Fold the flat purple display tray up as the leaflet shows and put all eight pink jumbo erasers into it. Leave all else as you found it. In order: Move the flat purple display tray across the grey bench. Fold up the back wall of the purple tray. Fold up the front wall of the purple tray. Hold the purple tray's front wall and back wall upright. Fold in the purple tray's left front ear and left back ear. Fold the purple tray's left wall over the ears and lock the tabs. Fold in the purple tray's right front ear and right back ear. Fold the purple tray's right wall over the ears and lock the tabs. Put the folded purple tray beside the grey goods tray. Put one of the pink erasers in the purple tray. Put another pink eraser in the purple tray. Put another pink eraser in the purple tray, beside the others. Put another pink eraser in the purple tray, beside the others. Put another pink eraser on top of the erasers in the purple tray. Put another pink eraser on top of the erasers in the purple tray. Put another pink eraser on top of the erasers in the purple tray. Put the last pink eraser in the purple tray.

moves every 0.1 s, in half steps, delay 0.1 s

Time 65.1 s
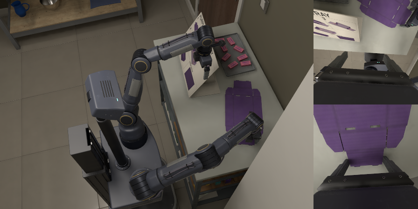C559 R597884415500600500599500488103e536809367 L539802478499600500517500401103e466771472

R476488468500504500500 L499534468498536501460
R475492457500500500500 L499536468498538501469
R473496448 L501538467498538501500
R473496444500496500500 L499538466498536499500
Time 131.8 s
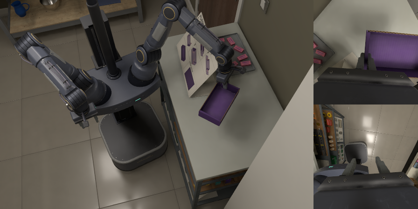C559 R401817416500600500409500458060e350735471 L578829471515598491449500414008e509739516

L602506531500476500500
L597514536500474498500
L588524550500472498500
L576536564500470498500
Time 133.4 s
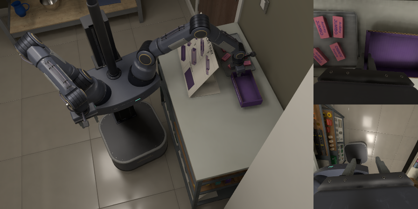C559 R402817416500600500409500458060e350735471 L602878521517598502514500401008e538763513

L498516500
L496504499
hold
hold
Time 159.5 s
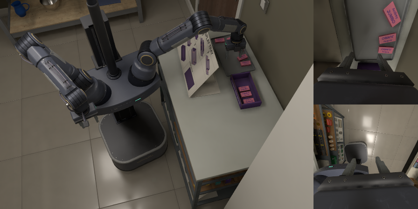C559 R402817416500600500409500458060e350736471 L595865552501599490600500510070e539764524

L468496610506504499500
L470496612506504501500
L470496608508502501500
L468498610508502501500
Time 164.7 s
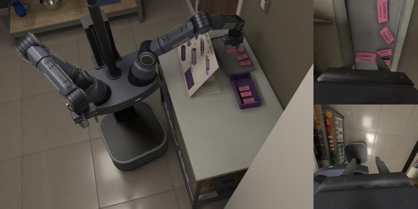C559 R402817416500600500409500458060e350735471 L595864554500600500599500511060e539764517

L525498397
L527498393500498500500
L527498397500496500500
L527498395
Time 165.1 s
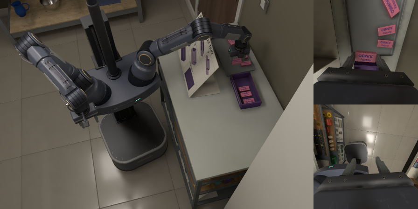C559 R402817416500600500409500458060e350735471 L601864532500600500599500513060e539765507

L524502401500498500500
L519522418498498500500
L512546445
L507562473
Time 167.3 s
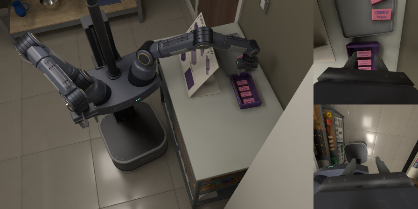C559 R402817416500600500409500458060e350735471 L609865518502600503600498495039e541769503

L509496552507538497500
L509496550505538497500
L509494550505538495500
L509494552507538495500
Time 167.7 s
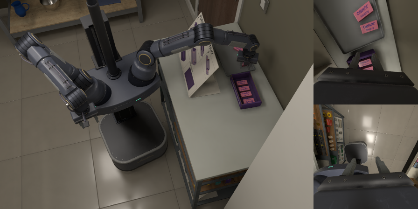C559 R402817416500600500409500458060e350735471 L611865529505600506594497467035e542768509

L507496550507538497500
L509496550507538497500
L509494550505538497500
L508494548505538497500
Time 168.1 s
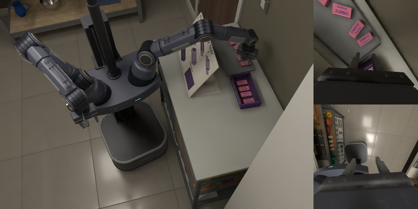C559 R402817416500600500409500458060e350735471 L614864539510599508581497442035e542769515

L507494550507536497500
L510494548507536497500
L510494548505538497500
L508496548505536497500
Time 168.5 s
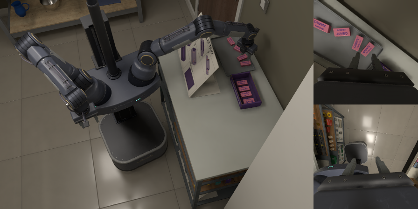C559 R402817416500600500409500458060e350735471 L616864550514599509562498421035e543769522

L508504548505536495500
L509514542505534497500
L505526527504520499500
L500530510502506498500
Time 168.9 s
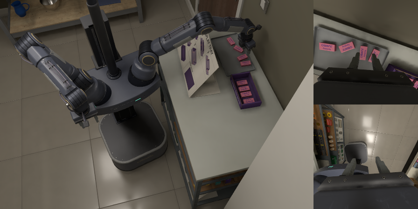C559 R402817416500600500409500458060e350735471 L618866559518598508540500408035e544772528

L496522499
L496508499
hold
hold
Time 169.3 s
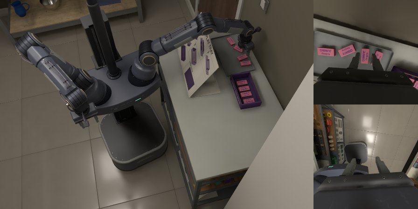C559 R402817416500600500409500458060e350735471 L618870560519598509539500408035e545773528

hold
L500514502500500500503
L500530502
L500538502498500500500
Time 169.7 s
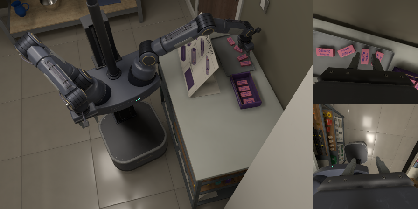C559 R402817416500600500409500458060e350735471 L619874560519598508539500408035e546775528

L500536502
L498532502
L498524500
L496516499
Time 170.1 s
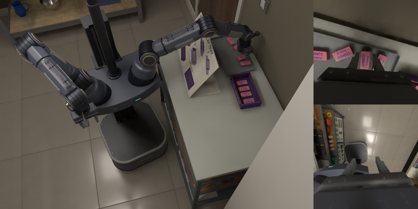C559 R402817416500600500409500458060e350735471 L619881560519598508539500408038e548780529

L498508500
hold
hold
L498498502500500500479
hold
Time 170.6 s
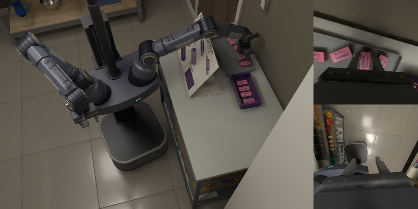C559 R402817416500600500409500458060e350735471 L619882560519598508539500408038e548781529

hold
hold
hold
hold
L498472500
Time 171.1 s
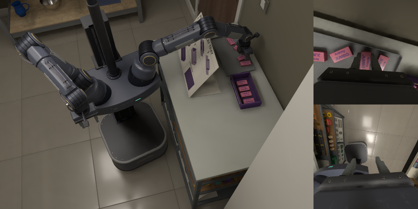C559 R402817416500600500409500458060e350735471 L619882560519598508539500408029e548781529

L496446497500500498500
L496422487
L495416473500502500500e476452473
L494436444502506500500
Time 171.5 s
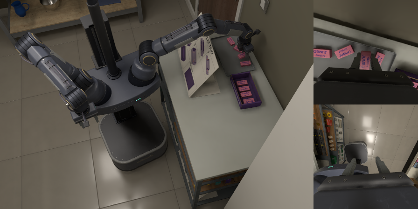C559 R402817416500600500409500458060e350735471 L619870558520598508539499408029e544772526

L493468413500508500500
L494488397500510500500
L494496395500510500500
L494498395500510500500
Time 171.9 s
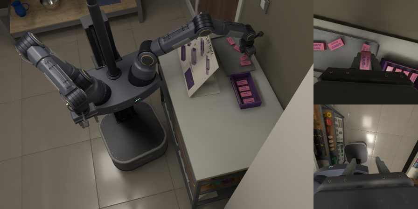C559 R402817416500600500409500458060e350735471 L618864540520598507533500406029e541766517

L494498395500508500500
L492498395500508500500
L492498397500510500500
L492498395500510500500
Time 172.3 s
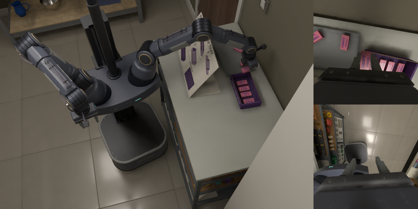C559 R402817416500600500409500458060e350735471 L617864520520598506528500404029e539765509

L494498395500510500500
L494496395498510500500
L494498399498510500500
L493508403498510500500
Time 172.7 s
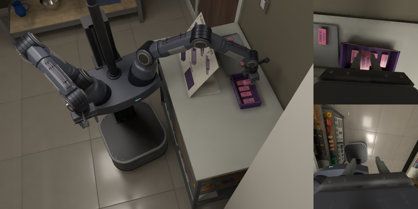C559 R402817416500600500409500458060e350735471 L616864495521598504520500402029e537766497

L493520415500508500500
L495542446
L498558477
L498554498
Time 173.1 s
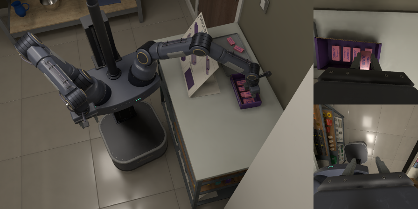C559 R402817416500600500409500458060e350735471 L615871480521598504516500401029e539773490

L500534502500500500510
L498518502500500500506
hold
hold
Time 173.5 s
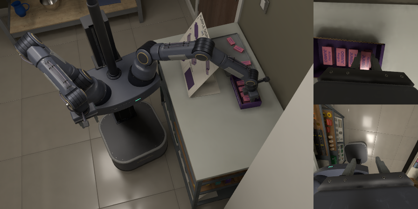C559 R402817416500600500409500458060e350735471 L616878480521598504516500401029e540776490

hold
hold
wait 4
L497498504
hold
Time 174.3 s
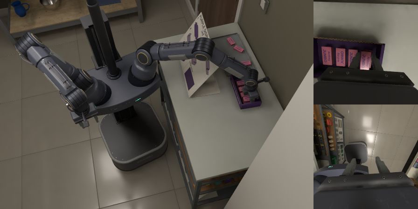C559 R402817416500600500409500458060e350735471 L615878480521598503516500401035e540775490

hold
hold
L498474500
L497450504500500500507
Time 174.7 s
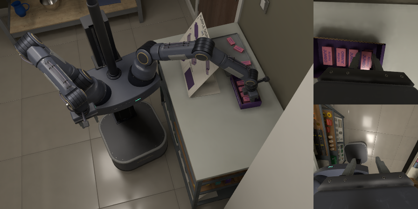C559 R402817416500600500409500458060e350735471 L615878480521598504516500401035e540774490

L500436524500500502500
L499438549499502504500
L503458576499502506500
L502484592499500508500
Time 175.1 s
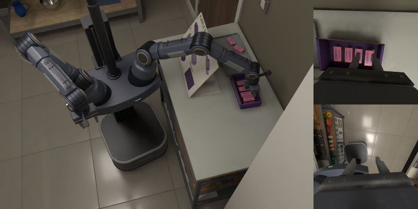C559 R402817416500600500409500458060e350735471 L616865487519598503515500401041e538767497

L503496598498500510500
L504494602498502510500
L504494602498502510500
L502494600499500508500
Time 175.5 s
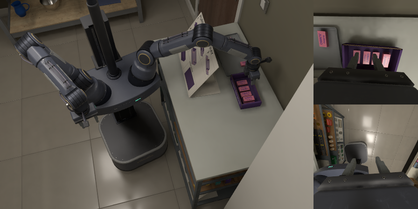C559 R402817416500600500409500458060e350735471 L617865505513599502514500401042e540768505

L502494600499500508500
L502494600499502508500
L502496602498502510500
L501498598500500510500
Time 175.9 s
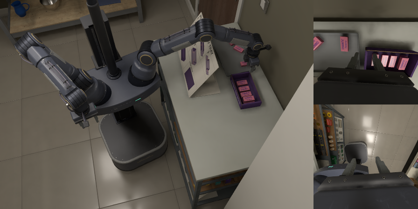C559 R402817416500600500409500458060e350735471 L618864529506600500513500401042e545772519

L501510587501500508500
L501522571499502506500
L500530543
L497528516
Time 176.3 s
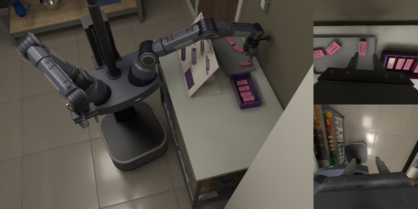C559 R402817416500600500409500458060e350735471 L619867546500600500512500401042e548780527

L498516502
L498506500
hold
hold
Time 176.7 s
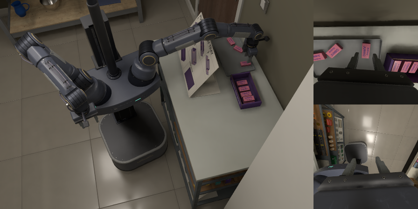C559 R402817416500600500409500458060e350735471 L618871547500600500512500401042e549782527

hold
L498514500500498500500
L498530500
L498540500
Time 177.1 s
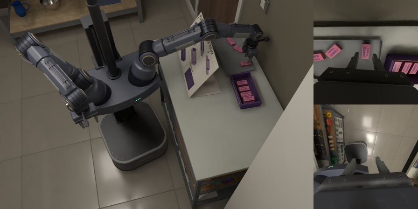C559 R402817416500600500409500458060e350735471 L619874547500600500513500401042e550784527

L498536500
L498530502
L496524501500500500476
L498516502
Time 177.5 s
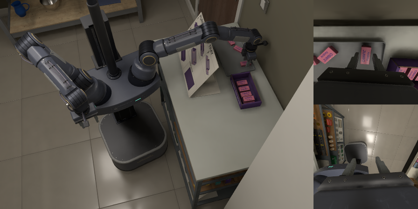C559 R402817416500600500409500458060e350735471 L619881547500600500513500401042e551788527

L498508500
hold
hold
L498498502
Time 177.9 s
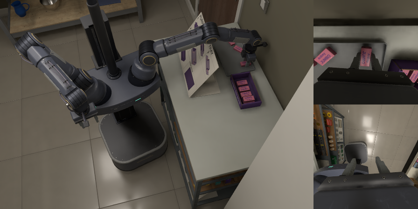C559 R402817416500600500409500458060e350735471 L619882546500600500513500401029e551788527

hold
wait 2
L498474502
L496446499
L496420489500500498500
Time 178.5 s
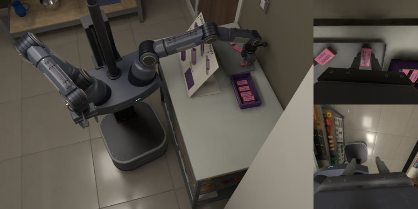C559 R402817416500600500409500458060e350735471 L619879547500600500513500401028e550785527

L493414472
L488438441
L485466414500498500500
L482488397
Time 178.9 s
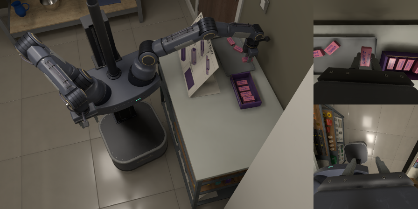C559 R401817416500600500409500458060e350735471 L617865538501600500513500401028e546775521

L482494395500498500500
L482498397
L484498398
L482498395
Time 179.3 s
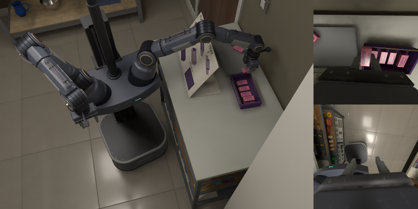C559 R402817416500600500409500458060e350735471 L614865516501600500515500401028e543771510

L482500399500498500500
L482510405
L486524420
L492544454
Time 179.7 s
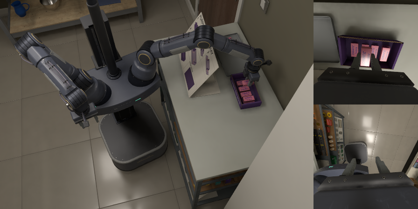C559 R402817416500600500409500458060e350735471 L611867495500600501516501401028e542771501

L495558483
L499554496
L499534496500500500510
L499514496500500500506
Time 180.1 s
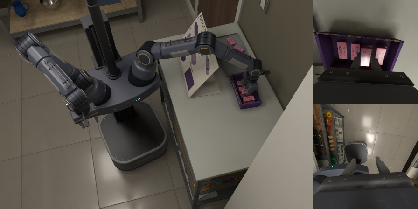C559 R402817416500600500409500458060e350735471 L610878490500600501516501401028e544777498

hold
hold
L498498502
hold
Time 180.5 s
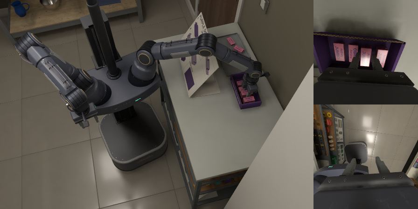C559 R402817416500600500409500458060e350735471 L610879490500600501516501401034e545778498

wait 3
L498472502
L497448506500498500536
L499434528500492498500
L498438557501486496500
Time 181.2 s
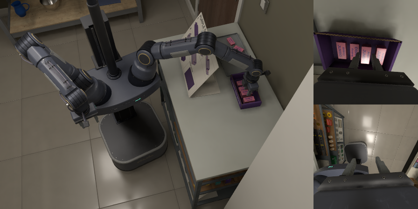C559 R402817416500600500409500458060e350735471 L610872491500600501517501401034e542773500

L499458585503480494500e485466526
L500482602503476494500e491478527
L499494608503474494500
L499496608503474492500
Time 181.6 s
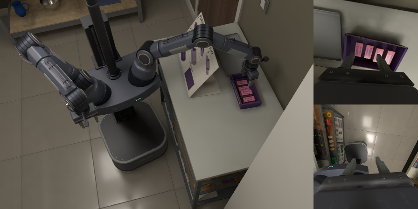C559 R402817416500600500409500458060e350735471 L611865509504600503532501405070e540767506

L498494611503474492500
L499494609505474493500
L499494609505474493500
L499496608503474492500
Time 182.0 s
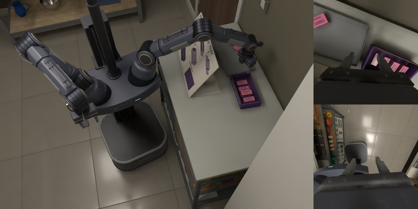C559 R402817416500600500409500458060e350735471 L611865532508599507549502413070e540766514

L498494613503474492500
L499494609503474492500
L498494611503474492500
L499498608503474494500
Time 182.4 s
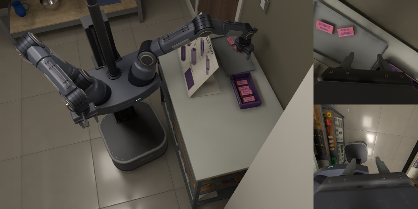C559 R402817416500600500409500458060e350735471 L611864555512599511565501424070e542768522

L498506599503476494500
L499516587503480494500
L499526551503488496500
L497528516
